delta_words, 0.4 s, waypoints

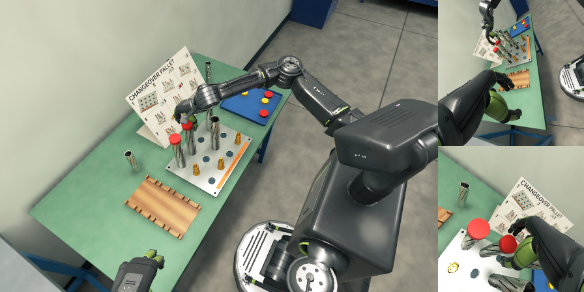R -129 747 605, 1 100 0, -80 0 59, 59, tips 15 10 124, 24 84 125, 6 84 125, -10 41 60, -22 40 55. L -155 641 49, 0 100 1, -10 0 -100, 52, tips 15 -14 124, 24 -80 125, 6 -80 125, -10 -40 66, -22 -39 59. Base. Camera 977, 0 83 56, 100 0 0

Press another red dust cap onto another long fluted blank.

R right 36 up 29 away 24 cw 6 open 3t500498500i500501500m500501501r500500505l501499503 L right 0 tipaway 0 open 1t500500499i500500500m501500501r500500500l500500500 B500500500
